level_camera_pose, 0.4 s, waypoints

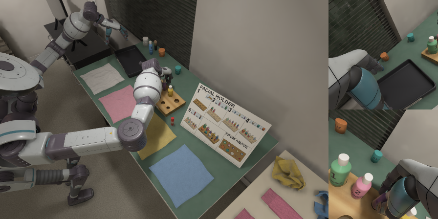R -9 962 957, 0 100 0, 75 1 67, 19, tips 21 35 153, 30 74 154, 6 75 154. L -345 813 1235, 0 100 0, -91 0 -42, 119, tips 22 14 152, 30 -130 154, 6 -130 154. Base. Camera 1054, -1 80 60, 100 1 0
R498740489500600500575501567019t500500500i500500500m500500500 L414703559500600500409500458119t500500500i500500500m500500500 B500500500

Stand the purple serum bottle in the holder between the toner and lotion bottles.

R498742489500600500575500566004t501513497i500492497m500494498
